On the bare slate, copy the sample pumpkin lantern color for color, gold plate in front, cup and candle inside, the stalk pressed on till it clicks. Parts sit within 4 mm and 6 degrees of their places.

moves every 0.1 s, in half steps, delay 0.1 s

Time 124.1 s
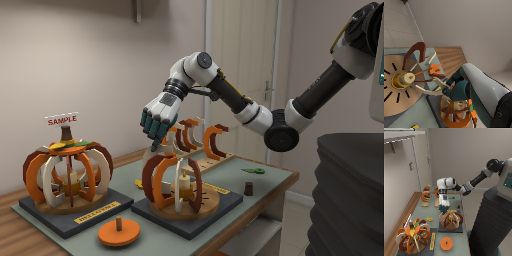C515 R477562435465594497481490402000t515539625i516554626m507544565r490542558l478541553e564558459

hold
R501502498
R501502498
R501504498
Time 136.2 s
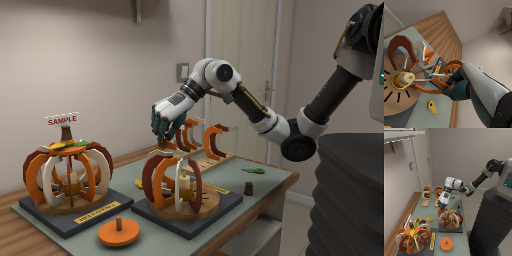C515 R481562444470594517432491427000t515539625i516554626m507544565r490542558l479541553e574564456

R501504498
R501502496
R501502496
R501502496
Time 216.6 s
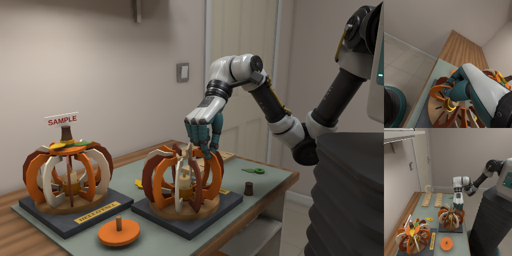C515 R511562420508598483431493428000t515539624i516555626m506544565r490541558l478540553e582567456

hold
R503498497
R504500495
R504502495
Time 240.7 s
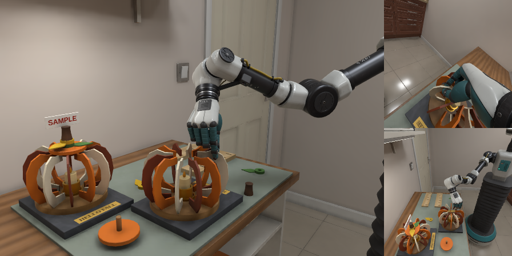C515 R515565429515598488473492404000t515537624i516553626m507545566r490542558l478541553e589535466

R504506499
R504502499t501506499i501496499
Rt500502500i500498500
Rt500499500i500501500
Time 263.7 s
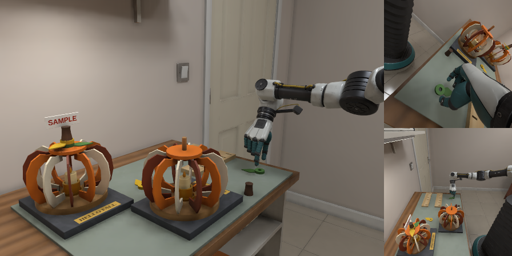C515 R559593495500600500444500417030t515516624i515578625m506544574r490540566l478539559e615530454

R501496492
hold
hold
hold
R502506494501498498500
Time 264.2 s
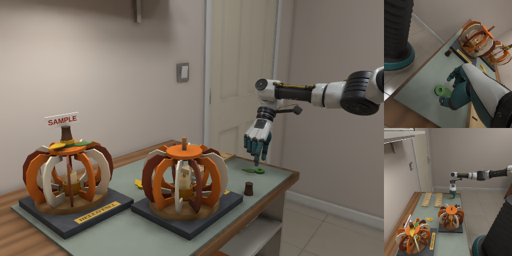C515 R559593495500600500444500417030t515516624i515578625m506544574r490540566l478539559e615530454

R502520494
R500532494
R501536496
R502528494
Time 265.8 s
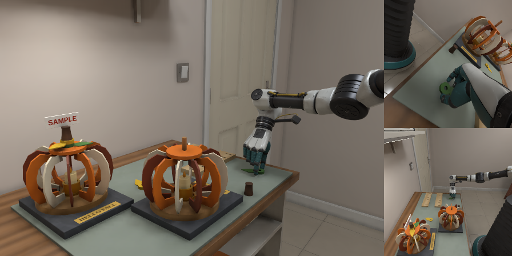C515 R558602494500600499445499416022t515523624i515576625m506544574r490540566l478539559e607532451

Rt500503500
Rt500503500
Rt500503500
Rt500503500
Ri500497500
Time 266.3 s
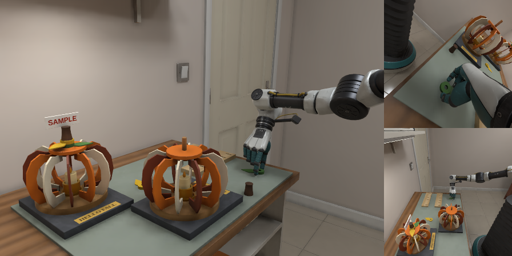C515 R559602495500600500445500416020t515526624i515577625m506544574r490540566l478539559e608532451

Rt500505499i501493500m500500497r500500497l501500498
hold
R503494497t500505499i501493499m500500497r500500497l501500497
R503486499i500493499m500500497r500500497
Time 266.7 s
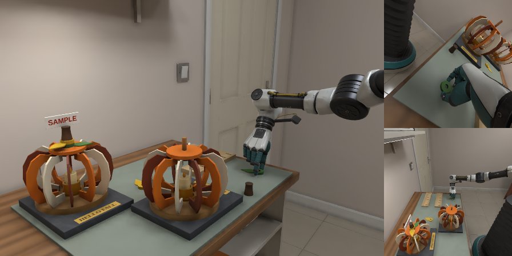C515 R558602495500600500445500416016t515529624i515576625m506544572r490540564l479539558e608532451

R499470497t500504499i500494499m500500497r500500497l500500498
R491454490500502500500t500505499m500500497r500500497l500500498
R472446482500506500500t500506499m500500497l500501498
R452444473500510500500m500500497r500501498
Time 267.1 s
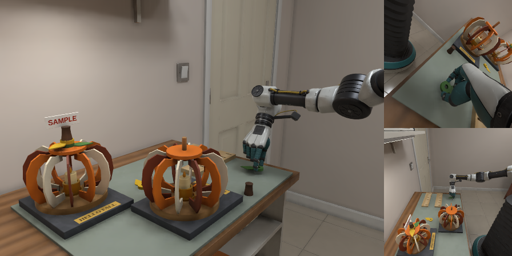C515 R558598495500600500445500416015t515529624i515573625m506544569r490540561l479539555e611531452

R430444464500516500500m500501498l500501498
R418442456500520500500
R412440447500522500500
R412440441500524500500r499501499
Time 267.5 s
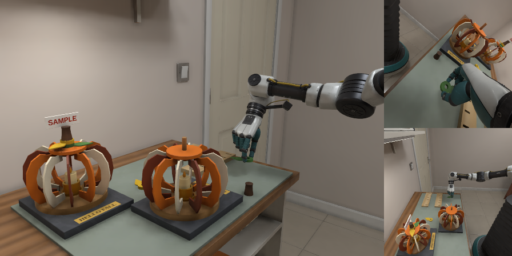C515 R546588489501600500437501422015t515529624i515574625m506544566r490541559l478540553e612532453

R413438437499526502500
R417438432499526502500
R422436432501526503500
R426436426502528501500
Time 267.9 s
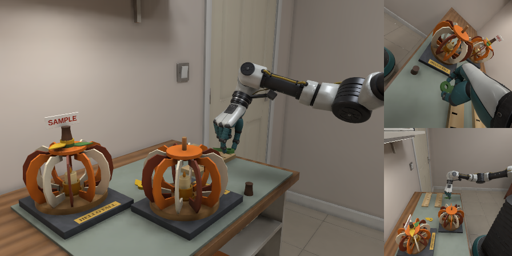C515 R529576478501600500426500433015t515529624i515574625m506545566r490542558l478540553e608534450

R429434423500530500500
R432434420500530500500
R435434417499532502500
R439436416500532500500
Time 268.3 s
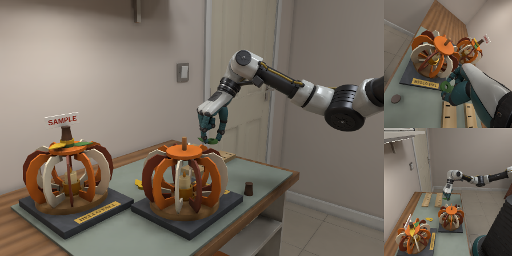C515 R514564464501600500414501449015t515529624i515574625m506545566r490542558l478540553e601539445

R445440414500534500500
R448446411502534501500
R455458413501532503500
R462470418500528500500
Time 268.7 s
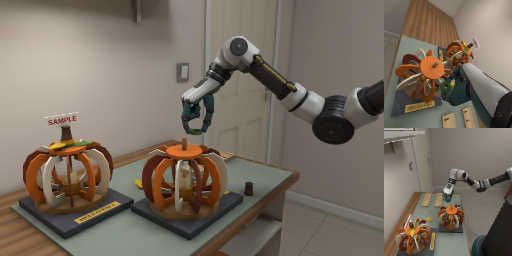C515 R503553448501600500405501469015t515529624i515574625m506545566r490542558l478540553e588545433

R474484432500522500500
R483494444500516500500
R492500461500510500500
R496502473500506500500
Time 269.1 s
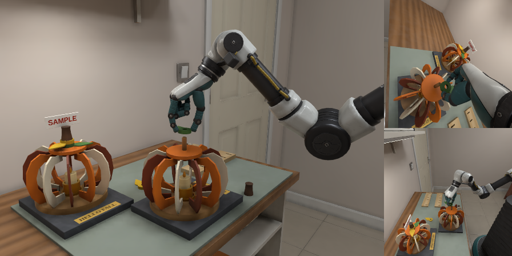C515 R496550435500600500401500485015t515529624i515574625m506545566r490542558l478540553e579549419

hold
hold
R501496496
hold
hold
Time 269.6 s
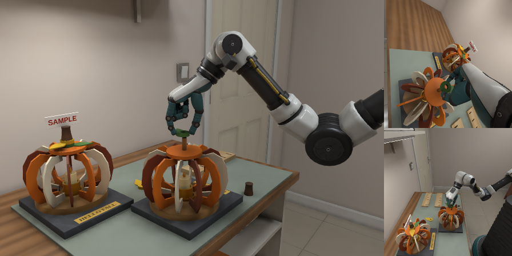C515 R496551432500600500401500487015t515529624i515574625m506545566r490542558l478540553e578550415

R506498496
R510500495
hold
R505502497
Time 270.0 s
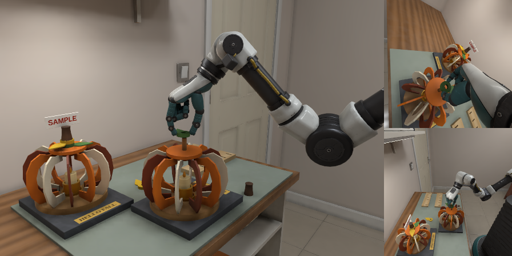C515 R496551431500600500401500487015t515529624i515574625m506545566r490542558l478540553e578551415

R501506496
R501510496t501506499
hold
hold
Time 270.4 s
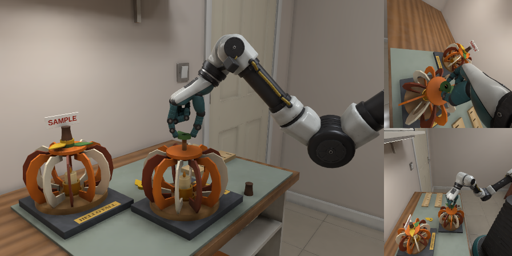C515 R497552431500600500401500487015t515529624i515574625m506545566r490542558l478540553e579552415

hold
hold
hold
R503496499
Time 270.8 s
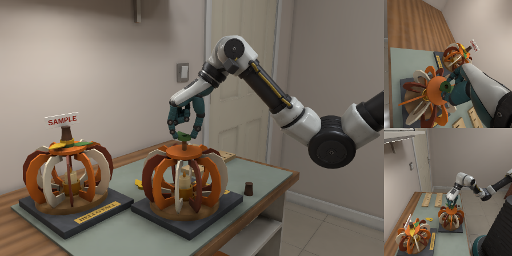C515 R497553431500600500401500487015t515529624i515574625m506545566r490542558l478540553e579552415

R502496501
hold
hold
hold
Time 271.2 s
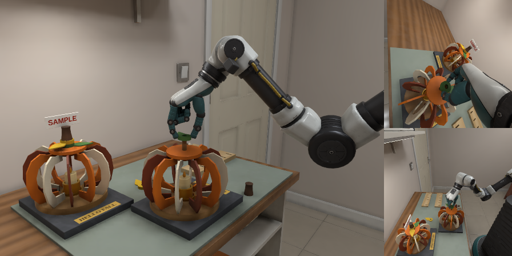C515 R497553432500600500401500487015t515530624i515574625m506545566r490542558l478540553e580552415

R501502496500498500500
R501508496500494500500
R503516499500492500500
R503520499500490500500
R503522499502492501500
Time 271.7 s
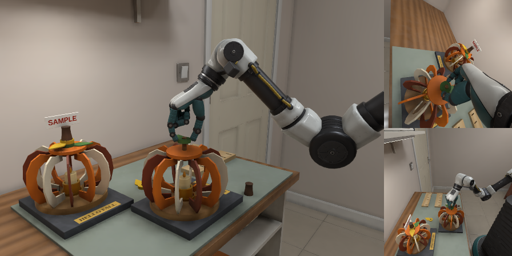C515 R497555432500600500401500484015t515530624i515574625m506545566r490542558l478540553e580552415

R501520496500494500500
R501516496500496500500
R501510496t501504499i501496500
R503504499t500501500i500499500
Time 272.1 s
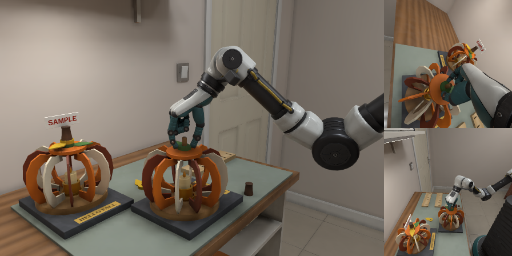C515 R497560432501600500402500479015t515530624i515574625m506545566r490542558l478540553e582553416

Rt500499500i500501500
Rt500497500i500503500
Rt500495500i500505500
Rt500486500i500508500m500499504r500500502l500500502
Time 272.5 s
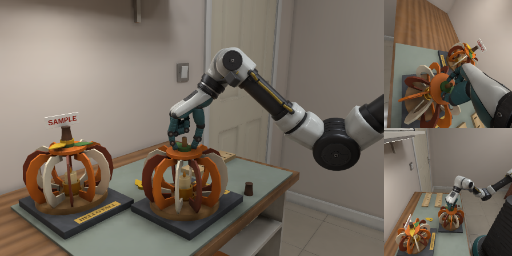C515 R497560432500600500402500479017t515528624i515576625m506545566r490542558l478540553e583554416

Ri500509500m500500505r500500504
Rt500488500i500507500m500500506l501499505
R501496496t500495500i500505500m500500505r500500504l501499504
R501488496t499500500r500500502l501499504
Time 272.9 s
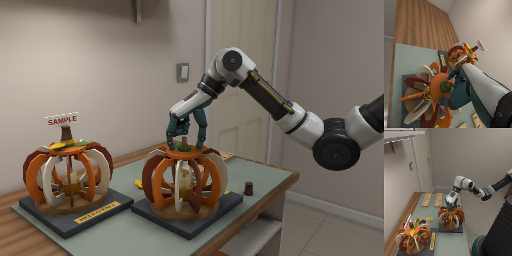C515 R497560432500600500402500479035t515514624i515584625m506544571r490541562l479540556e583554416

R501478496t500502500i500501500r500500502l500500502
R501456498i500496500r500500502
R503440499i500492500l500500501
R501430498t500501500r500499501
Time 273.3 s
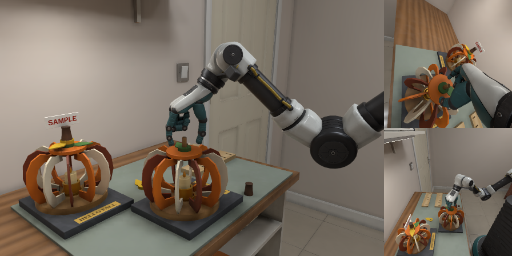C515 R497555432500600500402500479034t515515624i515584625m506544574r490541565l478539559e581552416

R501432496i500495500
R501446496m500500501r500499501
R503462497
hold
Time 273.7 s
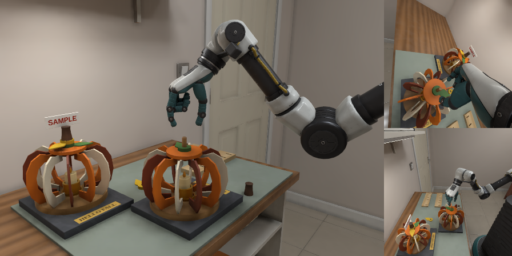C515 R497544432500600500402500479030t515516624i515578625m506544574r490540566l478539560e576547418

hold
R501496496
hold
hold
B502500501
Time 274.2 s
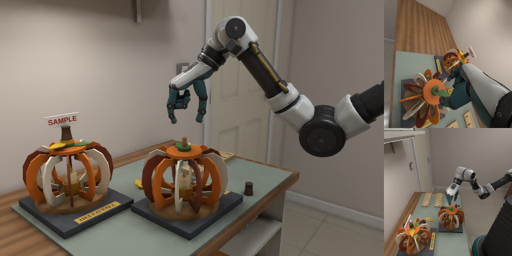C515 R497543432501600500402500479030t515516624i515578625m506544575r490540566l478539560e575546418

B509499506
B519499513
R494500500 B528498519
B535498524
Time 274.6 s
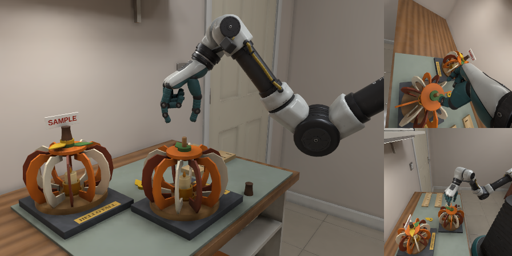C515 R491542430500600500403500477030t515516624i515578625m506544575r490540566l478539560e570546418

B540498527
B543498529
B541498528
B538499527
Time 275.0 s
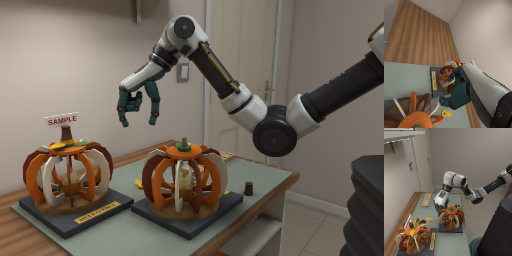C515 R466543423501600500405500469030t515516624i515578625m506544575r490540566l478539560e549546417

B533499523
B526499518
B516499511
hold
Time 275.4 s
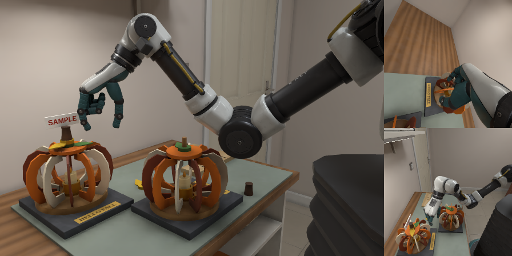C515 R448543416501600500407501464030t515516624i515578625m506544575r490540566l478539560e530546415

hold
hold
hold
hold
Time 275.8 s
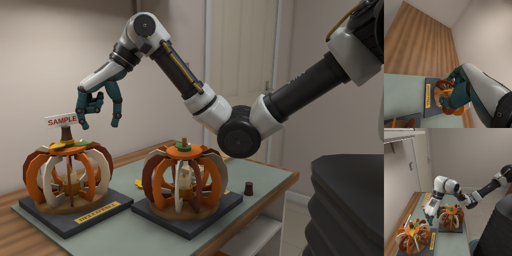C515 R449542416500600500407500463030t515516624i515578625m506544575r490540566l478539560e528547415

hold
hold
hold
hold
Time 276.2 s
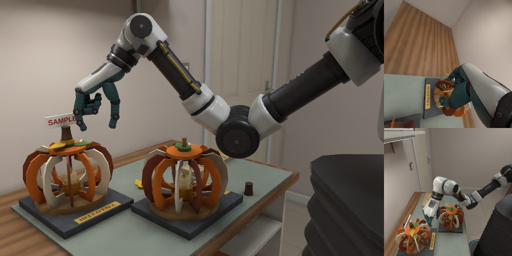C515 R447543415501600500407501463030t515516624i515578625m506544575r490540566l478539560e527546415

hold
hold
R504500501500498500500
R508502509500496500500
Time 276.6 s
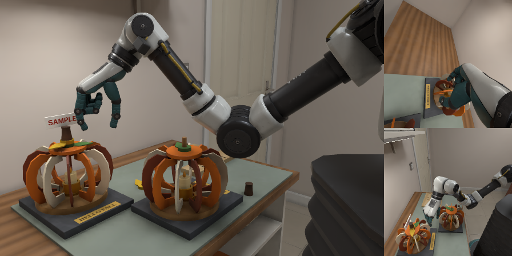C515 R448543415501600500407500463030t515516624i515578625m506544575r490540566l478539560e527546415

R516508522500494500500
R523514533500490500500
R531524546501486498500
R538530557503484499500
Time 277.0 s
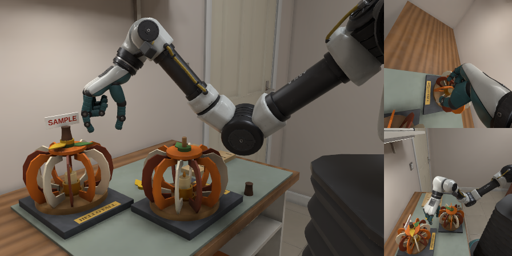C515 R451546420501600500409501458030t515516624i515578625m506544575r490540566l478539560e531547421

R542542571501480498500
R542552577501478498500
R540562583501476498500
R537568580501478498500
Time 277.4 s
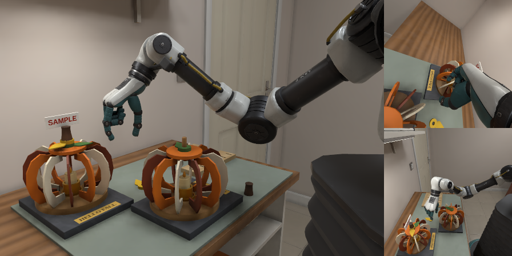C515 R458555435502600501416502446030t515516624i515578625m506544575r490540566l478539560e543545437

R527576577498480499500
R516584573498482499500
R505590567499484502500
R501590561499486502500
